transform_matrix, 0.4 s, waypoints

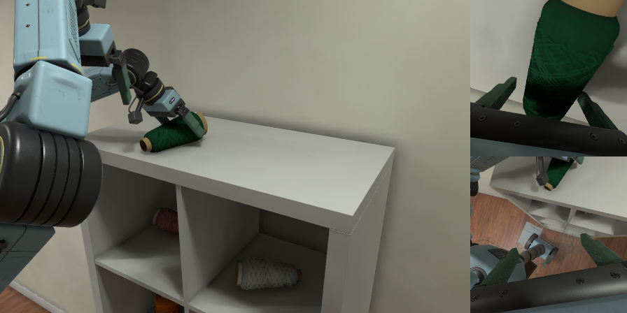R 307 -177 563, 29 32 -90, 70 -71 -3, 110. L 588 -41 407, 58 -13 -80, -2 98 -17, 110. Camera 61 -820 701, 62 69 -37, 74 -67 0
right matrix: 0.649 0.705 0.287 0.307 0.627 -0.709 0.322 -0.177 0.431 -0.029 -0.902 0.563; gripper: 0.110
left matrix: -0.815 -0.021 0.580 0.588 -0.117 0.985 -0.129 -0.041 -0.568 -0.173 -0.805 0.407; gripper: 0.110

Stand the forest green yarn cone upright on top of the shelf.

right matrix: 0.649 0.704 0.288 0.306 0.627 -0.709 0.323 -0.177 0.431 -0.029 -0.902 0.563
left matrix: -0.816 -0.023 0.578 0.592 -0.118 0.985 -0.127 -0.041 -0.566 -0.172 -0.806 0.403
